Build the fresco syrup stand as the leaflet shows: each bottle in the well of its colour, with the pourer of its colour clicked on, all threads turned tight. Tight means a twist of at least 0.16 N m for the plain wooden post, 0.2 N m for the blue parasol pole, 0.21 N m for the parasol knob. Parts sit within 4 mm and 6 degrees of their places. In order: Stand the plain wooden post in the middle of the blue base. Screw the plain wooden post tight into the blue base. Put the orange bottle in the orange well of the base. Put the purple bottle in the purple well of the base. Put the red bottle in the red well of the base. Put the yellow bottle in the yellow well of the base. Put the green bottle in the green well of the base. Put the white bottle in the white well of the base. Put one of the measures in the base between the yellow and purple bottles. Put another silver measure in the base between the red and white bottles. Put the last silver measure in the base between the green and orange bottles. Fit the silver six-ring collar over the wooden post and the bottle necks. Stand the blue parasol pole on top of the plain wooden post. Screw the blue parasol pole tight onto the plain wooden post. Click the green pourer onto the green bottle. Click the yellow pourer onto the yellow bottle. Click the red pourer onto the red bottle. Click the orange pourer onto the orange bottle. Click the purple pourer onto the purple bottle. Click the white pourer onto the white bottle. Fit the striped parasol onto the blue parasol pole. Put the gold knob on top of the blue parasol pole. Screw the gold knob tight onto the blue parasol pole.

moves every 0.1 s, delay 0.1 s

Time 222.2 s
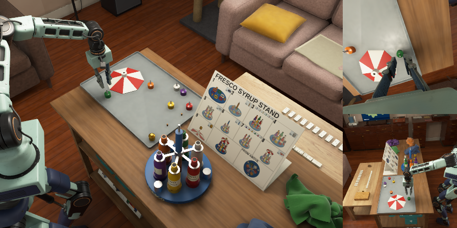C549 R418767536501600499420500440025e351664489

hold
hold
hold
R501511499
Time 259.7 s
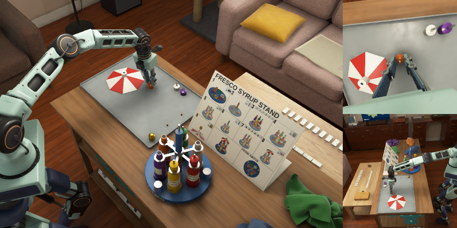C549 R469780552508599511581500442021e402681488

hold
hold
hold
hold
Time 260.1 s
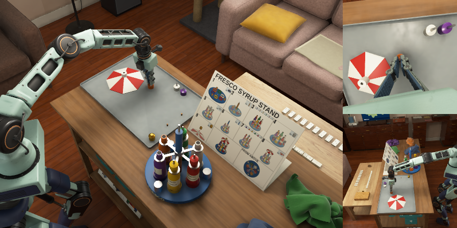C549 R469780552508599511581500442007e402681488

hold
R501490496500501500500
R502480490500502500500
R504474476500504500500
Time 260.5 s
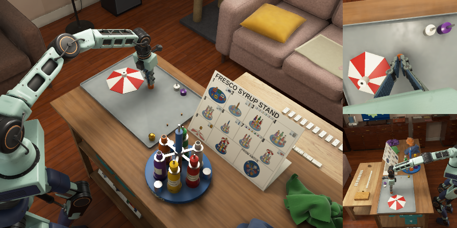C549 R469778551509599511581500441007e402679488

R506474463500506500500e487463496
R507474456500507500500e488463494
R507476453499508500500
R508478453499508501500
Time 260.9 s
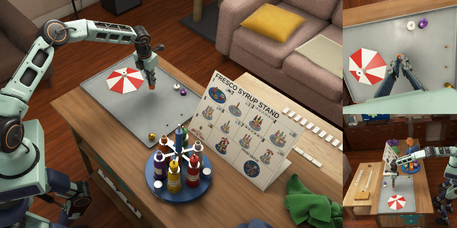C549 R472767537510599512576500435007e397663486

R508478452499508501500
R509478451499509500500e496473487
R508479452499508500500e496477488
R508479452499508501500e498478486
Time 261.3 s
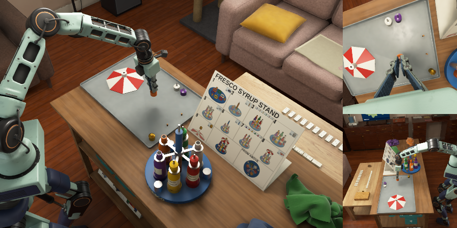C549 R476757516511599511567500426007e395648480

R509479452499508501500
R509480451499508500500
R508480451499508500500
R508480452499509500500e501483486
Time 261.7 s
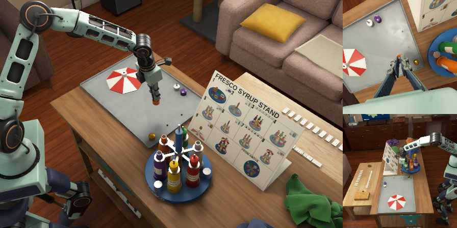C549 R479748494512599509557501418007e395638472

R509480451499509500500e502485486
R509480451499508500500e504486485
R508481450499508501500e505487484
R508482451500508501500e506488484
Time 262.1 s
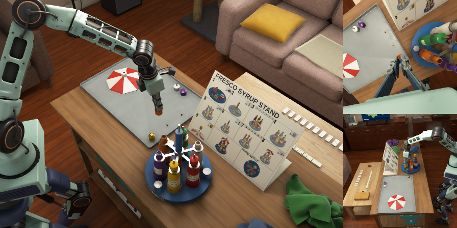C549 R483739472513599507546500411007e396630465

R509483450500509500500e506489484
R508487455500508500500e507492486
R507491460499507500500e508495489
R506498470499505500500e508498494
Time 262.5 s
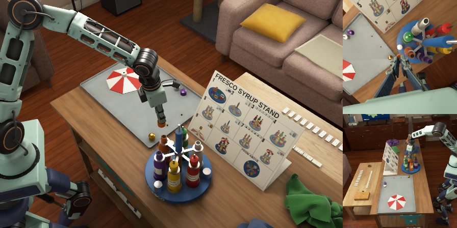C549 R487731449513599506534501406007e400625457

R503504482499503500500
R501504492
R500501498
R500500500
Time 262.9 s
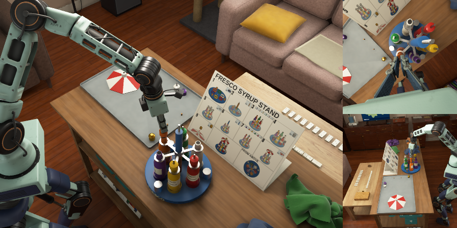C549 R489732442514599504530500405007e401625456

hold
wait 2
R500502501
R501505501
R501508500
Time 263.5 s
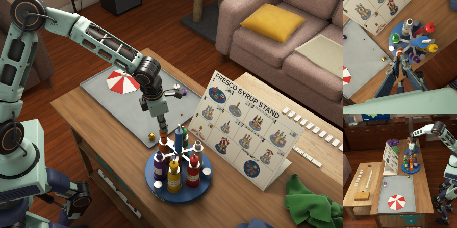C549 R489732442514599504530500405007e401625456

R500509499
R500508499
R500508500
R500509501
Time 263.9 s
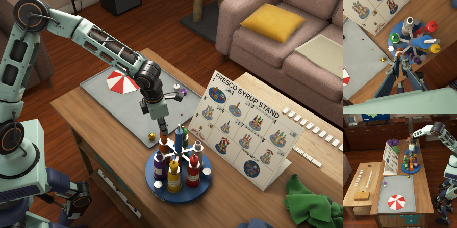C549 R489735442514599504530500405007e403626457

R500509501
R500507500
R500505499501500500500
hold
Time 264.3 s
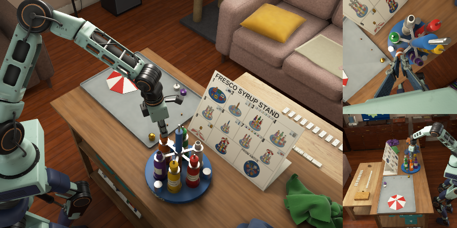C549 R489739442514599504530500405007e404627457

hold
hold
R500506501
R500510501
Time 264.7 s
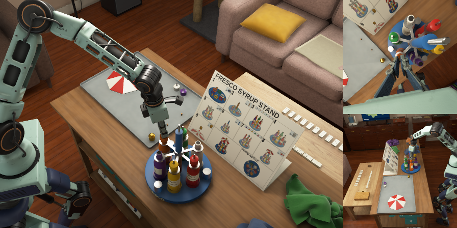C549 R489739442514599505530500405007e405627457

R500513501
R500517501
R500519501
R499520501
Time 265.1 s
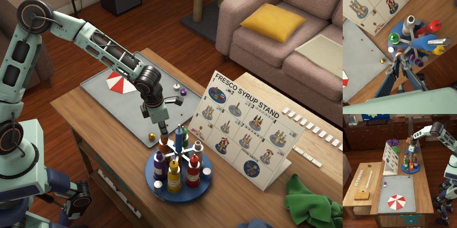C549 R489740442515599505530501405007e406627457

hold
R499519501
R499514501e502508506
R498507500
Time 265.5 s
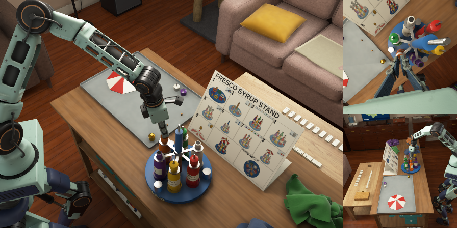C549 R489740442515599505530501405007e406627456

R498502500
R499497500
R499496500
hold
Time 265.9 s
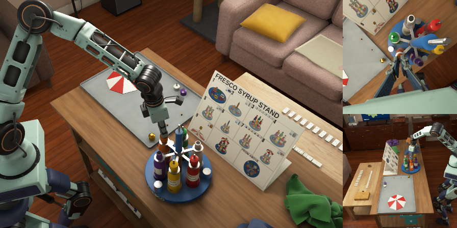C549 R489739442514599505530501405007e404628457

R500499500
hold
hold
R500503500
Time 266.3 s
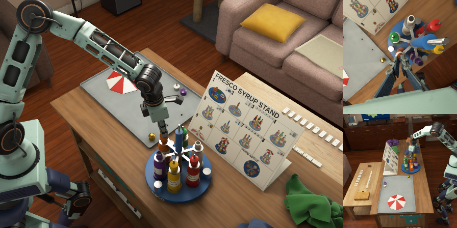C549 R489739442514599505530501405007e404627457

R500505500500500500519
hold
hold
hold
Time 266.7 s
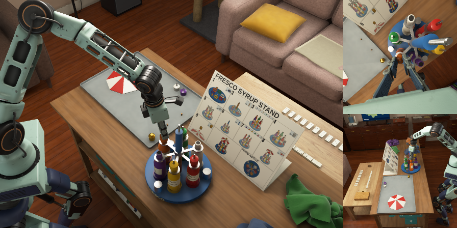C549 R489740442514599505530500405025e405628457

hold
hold
R500490500
R500479501
R502473508500497499500
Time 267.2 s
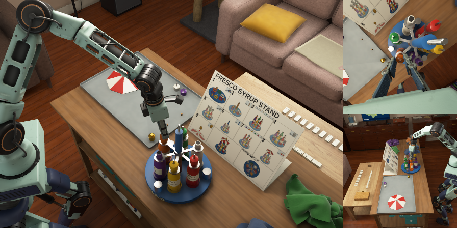C549 R489735443514599505530501405026e403626456

R504475517500493498500e489493499
R507489528501489496500e493498502
R509504536502485495500e500502504
R511511541503483495500e504505504
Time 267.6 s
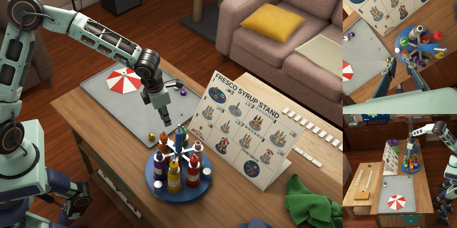C549 R491729452517598508542500409026e400624456

R511512541503483495500
R510512541503483495500
R510512541504484495500
R510512541504484496500
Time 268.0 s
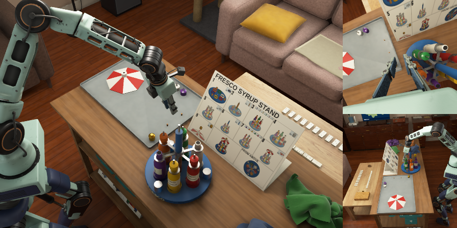C549 R496735470521596517564500423026e402627457

R510512542505483496500
R510512542505483496500e514512504
R510512541505483496500e515514505
R510512541505483496500e518515503
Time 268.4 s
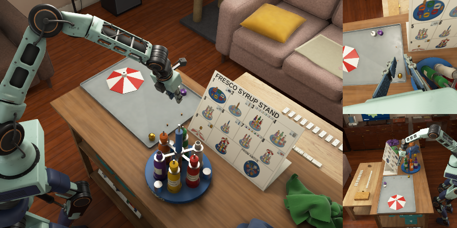C549 R500740489520594528581500442026e408631459

R510512541506483496500e520517502
R510513541506483497500
R510514542506483498500
R510516543506484498500
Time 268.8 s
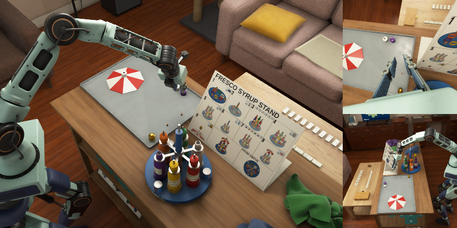C549 R504746507515590540594500465026e417640461

R510519542506484498500
R509526540505488498500
R507532535503492499500
R504532527502496499500e511537510
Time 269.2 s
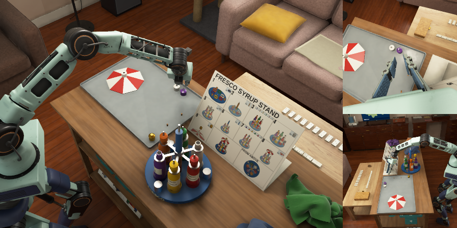C549 R508756525507587549599500486026e428654462

R503529518
R502521511
R502514507
R501507503
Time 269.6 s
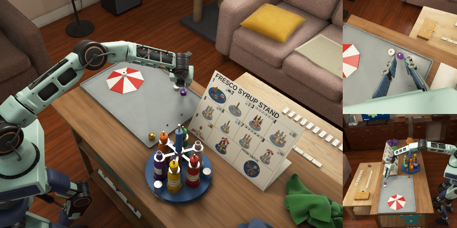C549 R509768533506587550599500488026e432669466

R500502501
hold
hold
hold
R500509505
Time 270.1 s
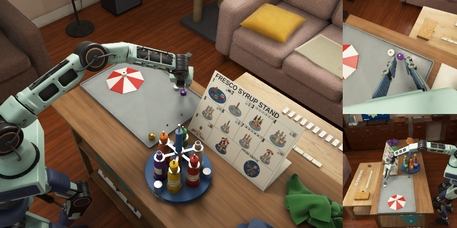C549 R509768533507586550599500488026e432670466

R501519511
R501522512
R501518510
R501513508
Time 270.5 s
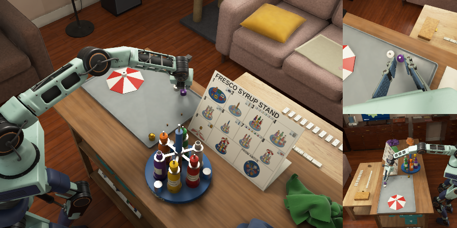C549 R509775537506587550599500488026e433677467

R501510506
R501505503
hold
hold
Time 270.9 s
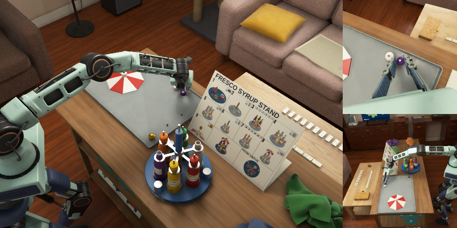C549 R509779539506587550599500488026e434682467

R500500501500500500474
hold
R500500500
hold
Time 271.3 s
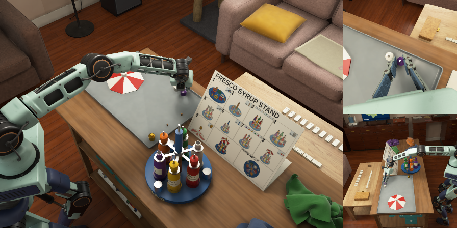C549 R509779540507587550599500488011e434683467

hold
hold
hold
hold
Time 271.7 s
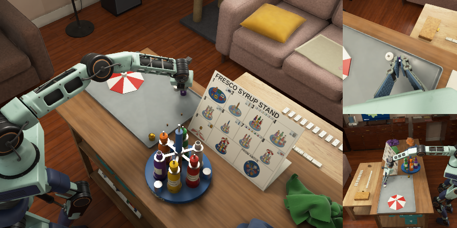C549 R509779540507586550599500488006e434682467

R499489499
R497477496
R491466490
R485461484e484452501
